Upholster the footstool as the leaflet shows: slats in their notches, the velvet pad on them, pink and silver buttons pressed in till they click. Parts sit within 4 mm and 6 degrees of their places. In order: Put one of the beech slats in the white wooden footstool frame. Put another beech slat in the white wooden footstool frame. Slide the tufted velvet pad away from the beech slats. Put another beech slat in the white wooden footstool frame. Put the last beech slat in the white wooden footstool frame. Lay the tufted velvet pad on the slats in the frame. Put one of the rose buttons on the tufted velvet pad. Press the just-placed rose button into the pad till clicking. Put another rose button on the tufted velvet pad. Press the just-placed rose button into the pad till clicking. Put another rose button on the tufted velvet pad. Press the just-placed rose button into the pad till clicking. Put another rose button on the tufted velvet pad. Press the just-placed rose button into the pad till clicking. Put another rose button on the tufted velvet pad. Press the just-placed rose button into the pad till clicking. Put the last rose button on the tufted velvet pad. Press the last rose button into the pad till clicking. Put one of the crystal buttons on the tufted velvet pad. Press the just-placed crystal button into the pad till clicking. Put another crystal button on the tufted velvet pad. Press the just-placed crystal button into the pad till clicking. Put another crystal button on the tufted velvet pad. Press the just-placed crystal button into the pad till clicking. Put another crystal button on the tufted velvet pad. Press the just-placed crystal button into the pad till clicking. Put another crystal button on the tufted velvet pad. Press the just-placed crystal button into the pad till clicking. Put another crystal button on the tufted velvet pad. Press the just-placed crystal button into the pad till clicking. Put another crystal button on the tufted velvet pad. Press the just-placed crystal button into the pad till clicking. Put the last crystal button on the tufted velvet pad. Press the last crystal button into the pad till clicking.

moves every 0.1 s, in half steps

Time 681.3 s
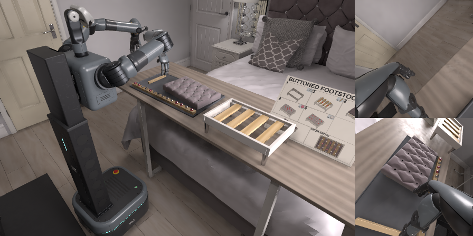C534 R462650639472588537551547428096t517487622i529604624m506607625r482607621e472583550 L414647702523591467554459426096t517513622i529398625m506393625r482393621e349581638

R463498545 L513504501
R480498523 L507500500
R496500507 L503500499
hold
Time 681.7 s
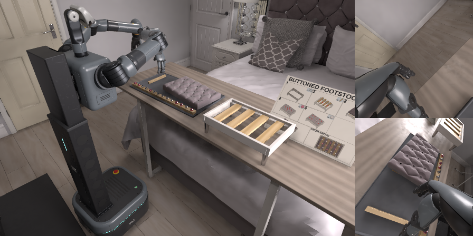C534 R457650645472588538551547428096t517487622i529604624m506607625r482607621e467585556 L416648703523591467554459426096t517513622i529398625m506393625r482393621e351582638

hold
hold
hold
B500500501
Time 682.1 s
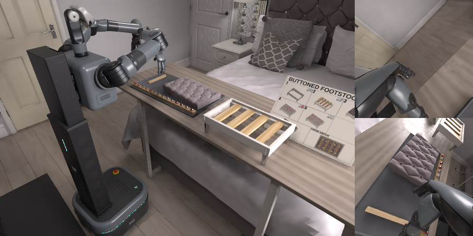C534 R457651645472588538551547429096t517487622i529604624m506607625r482607621e467585556 L416648703523591467554460426096t517513622i529398625m506393625r482393621e351582638

B500500506
B500500514
B500500522
R494500501 L496500502 B500500529
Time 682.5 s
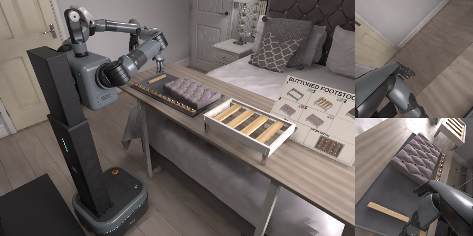C534 R453651648470588537554548430096t517487622i529604624m506607625r482607621e466585559 L410648704524592468556460428096t517513622i529398625m506393625r482393621e347582637

B500500535
L497500501 B500500541
B500500547
L498498499 B500500553
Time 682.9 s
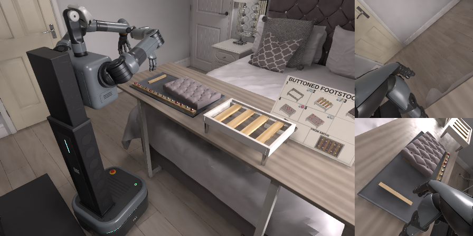C534 R436651658466588533562548438096t517487622i529604624m506607625r482607621e460585571 L386648708528591471565460435096t517513622i529398625m506393625r482393621e332582634

R497498501 B499500558
B499500563
L497500498 B500500567
B500500572
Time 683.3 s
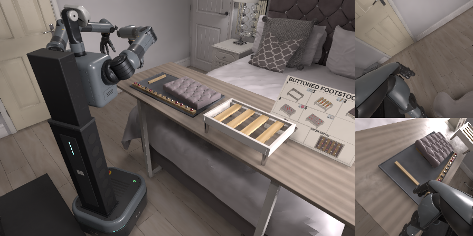C534 R412650667461588527571548448096t517487622i529604624m506607625r482607621e448585588 L355648709532591476574460446096t517513622i529398625m506393625r482393621e311582625

B499500575
R498500499 B499500578
B500500580
L498498499 B500500583
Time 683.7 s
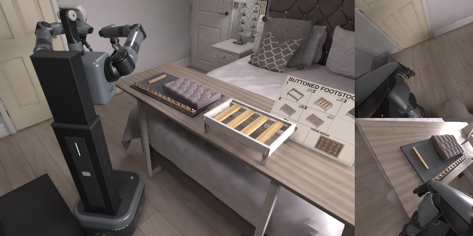C534 R372650674455588516582547469096t517487622i529604624m506607625r482607621e430585605 L306648699538591485585460468096t517513622i529398625m506393625r482393621e288582609

R500500500 B499500584
B499500584
B499500583
B500500583
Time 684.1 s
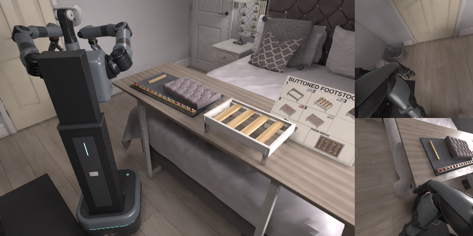C534 R332651670453588504588547490096t517487622i529604624m506607625r482607621e406585618 L262648678540591495591459490096t517513622i529398625m506393625r482393621e267582586

B500500582
B499500580
B499501576
B500501575
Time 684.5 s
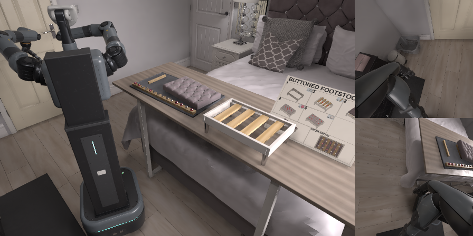C534 R297651658453588493587547512096t517487622i529604624m506607625r482607621e380585624 L226648648540591505591459513096t517513622i529398625m506393625r482393621e254582560

B500501571
B499501566
B499501561
L504498500 B500501557
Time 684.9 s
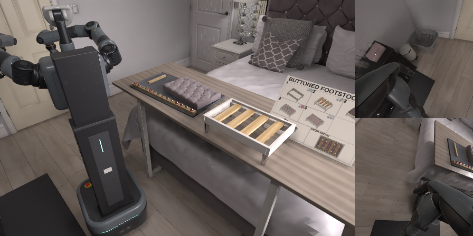C534 R270651640456588483583547530096t517487622i529604624m506607625r482607621e358585625 L203648616538591513586459531096t517513622i529398625m506393625r482393621e248582536

B500501552
R502500501 B499501545
B499501538
R503498502 L503498502 B500501532
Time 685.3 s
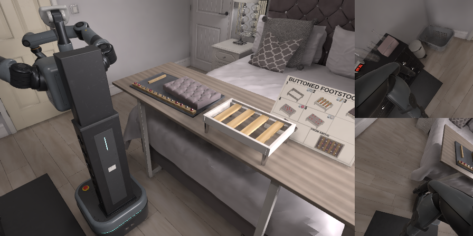C534 R253651625458588477578547541096t517487622i529604624m506607625r482607621e343585623 L191648592536591519581459543096t517513622i529398625m506393625r482393621e246582519

B500501526
R501500503 L501500503 B499501518
L501500503 B499501512
R503500502 L502500504
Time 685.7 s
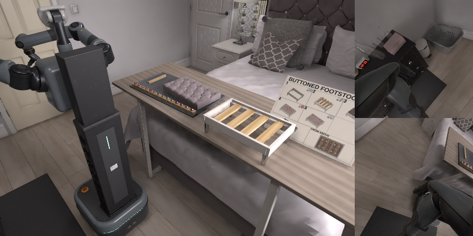C534 R247651618460588475575547546096t517487622i529604624m506607625r482607621e337585621 L187648581535591521578459548096t517513622i529398625m506393625r482393621e247582512

B496501501
L502500501 B490501499
B482501501
B474501505
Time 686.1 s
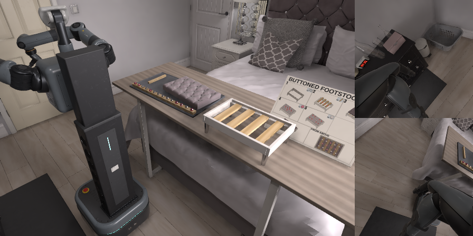C534 R252651618460588475576547545096t517487622i529604624m506607625r482607621e342585619 L190648582535591520579459547096t517513622i529398625m506393625r482393621e250582511

B467500510
B461500512
B454499511
B448499510
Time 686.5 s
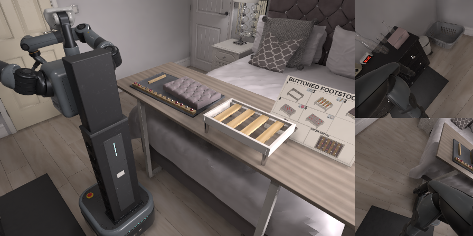C534 R264651605460588475576547545096t517487622i529604624m506607625r482607621e354585607 L203648569535591520579459547096t517513622i529398625m506393625r482393621e262582498

B444498510
B439498508
B436498506
B432498504
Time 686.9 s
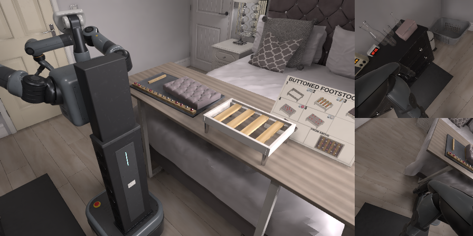C534 R282651585460588475575547546096t517487622i529604624m506607625r482607621e372585588 L221648548535591521578459548096t517513622i529398625m506393625r482393621e281582479

B431498503
B430498502
B431498500
B430498499
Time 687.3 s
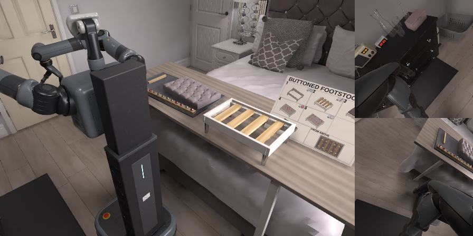C534 R304650563460588474575547546096t517487622i529604624m506607625r482607621e393585567 L243648525535591521578460548096t517513622i529398625m506393625r482393621e303582456

B432499498
B436499497
B438499497
B442499498
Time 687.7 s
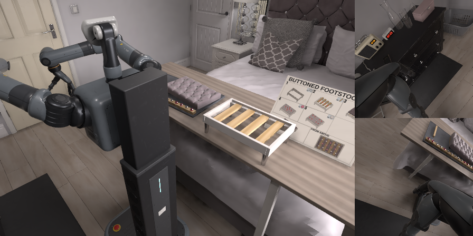C534 R325650543460588474575548546096t517487622i529604624m506607625r482607621e414585547 L264648505535591521578460548096t517513622i529398625m506393625r482393621e325582436

B447499498
B453499498
B459499498
B466499498
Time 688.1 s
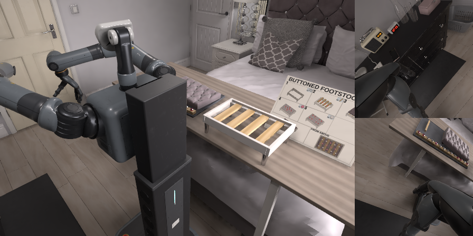C534 R340650528460588475575548547096t517487622i529604624m506607625r482607621e430585532 L280648491534591521578460548096t517513622i529398625m506393625r482393621e340582422

B474499498
B481499497
B488499497
hold
